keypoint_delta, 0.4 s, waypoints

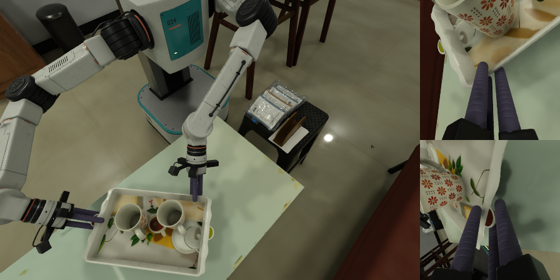R -391 670 95, 68 73 -5, -43 35 -83, 28. L -72 675 174, -6 70 -71, -82 37 43, 14. Camera 742, -3 86 51, 100 3 0

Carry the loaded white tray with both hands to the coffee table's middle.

R470522453490507499500500513 L461526479518482481495492497
